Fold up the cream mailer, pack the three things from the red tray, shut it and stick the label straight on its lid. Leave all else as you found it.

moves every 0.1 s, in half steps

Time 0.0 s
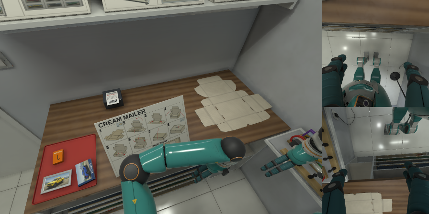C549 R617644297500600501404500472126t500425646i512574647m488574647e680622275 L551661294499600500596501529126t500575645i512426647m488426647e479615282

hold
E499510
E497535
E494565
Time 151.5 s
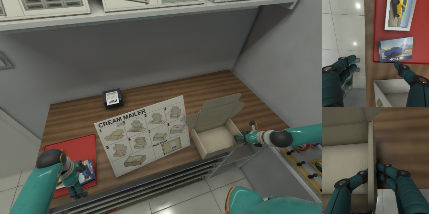C549 R610683350478582552595505531003t500486643i512507644m488507645e691606313 L415669288500600500470500596087t500553646i512449647m488449647e440595219

R528504496 B506513501
R528504496 L498500501 B506513500
R530504495 B506513500
R532504494 B507514500
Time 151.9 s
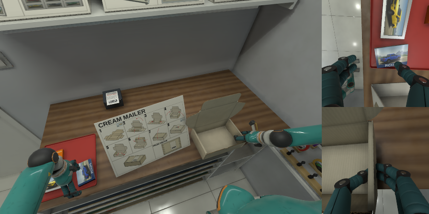C549 R610683350478582552595505532003t500486643i512507644m488507645e689603309 L408669288500600500470500595087t500553646i512449647m488449647e433595220

R534504494 B507514500
R534504494 B507515500
R534504494 B507515500
R534504494 B508515500
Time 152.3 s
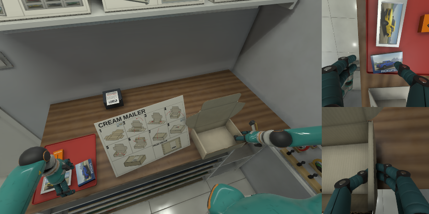C549 R610683350478582552595505531003t500487643i512507644m488507645e686599304 L401669289500600500470500596087t500553646i512449647m488449647e426595221

R534504494 B508515501
R534504494 B507515501
R533504496 B507515500
R533504496 B507515500
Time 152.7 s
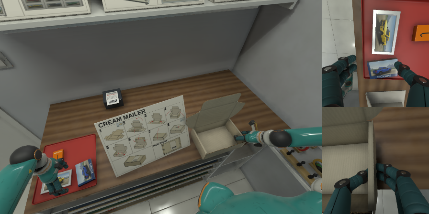C549 R610683350478583552595505532003t500487643i512507644m488507645e682594300 L394669290500600500470500595087t500553646i512449647m488449647e419595222

R532504494 B507514500
R530504495 B507513500
R528504496 B506513500
R528504496 B506513501
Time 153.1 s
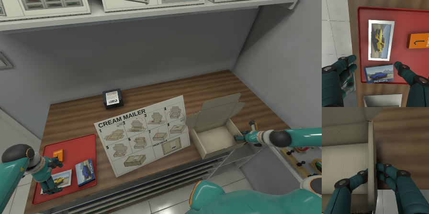C549 R610683350478583552595505532003t500487643i512507644m488507645e678590295 L387669291500600500470500595087t500553646i512449647m488449647e413595223

R526504495 B506512501
R524504497 B505511500
R522504498 B505510500
R519504497 B505509500
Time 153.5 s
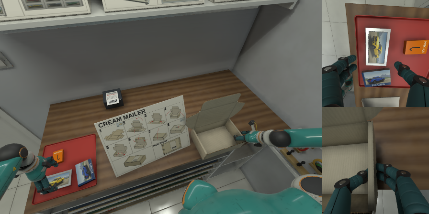C549 R610683350478583552595505532003t500487643i512507644m488507645e673587292 L382669292500600500470500595087t500553646i512449647m488449647e407595224

R518504498 B504508500
R516504499 B503507500
R513504499 B503506500
R511504498 B502505500
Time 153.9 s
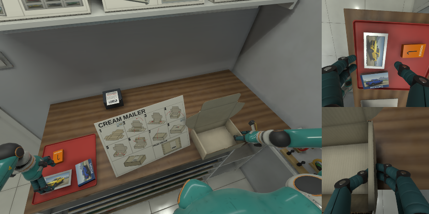C549 R610683350479583552595505532003t500487643i512507644m488507645e670585290 L379669292500600500470500595087t500553646i512449647m488449647e404595224

R507504500 B502503500
R504504500 B501502500
hold
hold
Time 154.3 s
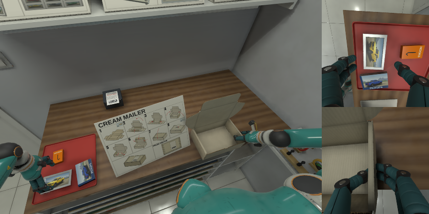C549 R610683350478583552595505532003t500487643i512507644m488507645e669584290 L378669292500600500470500595087t500553646i512449647m488449647e403595224

R500500500500500500500 L500504500
L498522497t500501500i500499500m500499500
L494542494
L493548493
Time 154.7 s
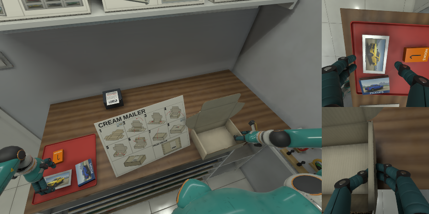C549 R610683350479583552595504532003t500487643i512507644m488507645e669584289 L377675292500600500470500595088t500553646i512448647m488448647e402597225

L497544495
L498536497
L499530498
L500528500
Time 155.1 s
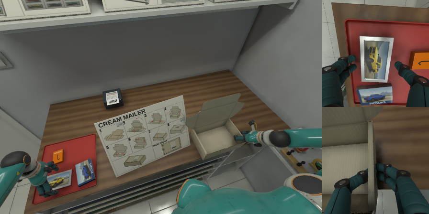C549 R610683350479583552595504532003t500487643i512507644m488507645e669584289 L377683291500600500470500595088t500554646i512448647m488448647e402600226

L500528500
L500516500
hold
L502502499t500495500i500503500m500503500
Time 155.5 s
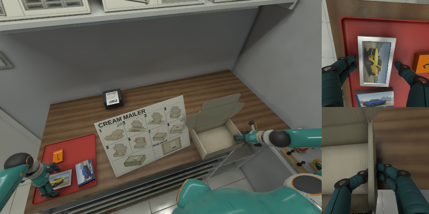C549 R610683350479583552595504532003t500487643i512507644m488507645e669584289 L377685291500600500470500595088t500554646i512448647m488448647e402602226

Lt500487500i500511500m500511500
hold
Li500511500m500511500
Lt500503500i500501500m500501500
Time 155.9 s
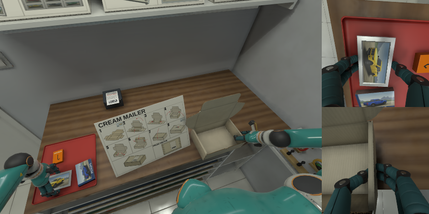C549 R610683350479583552595504532003t500487643i512507644m488507645e669584290 L377685291500600500470500595072t500544646i512455647m488455647e402601226

Lt500497500i500505500m500505500
Lt500489499i500509500m500509500
Lt500487498i500509499m500509499
Lt500484498i500514499m500514499
Lt500484498m500515499
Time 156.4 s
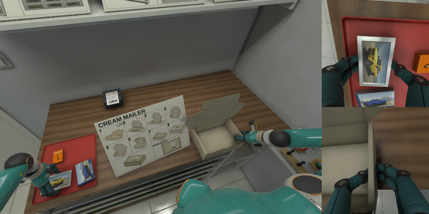C549 R610683350479583552595504532003t500487643i512507644m488507645e669584290 L377685291500600499470501595070t500543645i512456647m488456647e402602226

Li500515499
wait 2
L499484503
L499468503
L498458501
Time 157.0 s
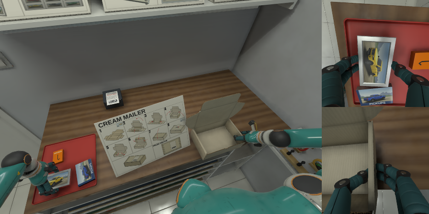C549 R610683350479583552595504532003t500487643i512507644m488507645e669584289 L377681291500600500470500595070t500543645i512457647m488457647e402600226

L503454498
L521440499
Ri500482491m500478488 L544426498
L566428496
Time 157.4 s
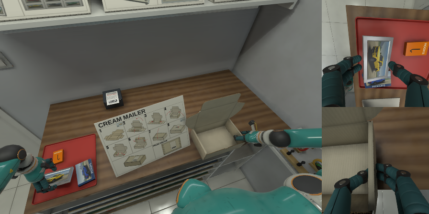C549 R610683350479583552595504532003t500487643i512507644m488507645e669584289 L383667291500600500470500595051t500533645i512465646m488465646e403594222

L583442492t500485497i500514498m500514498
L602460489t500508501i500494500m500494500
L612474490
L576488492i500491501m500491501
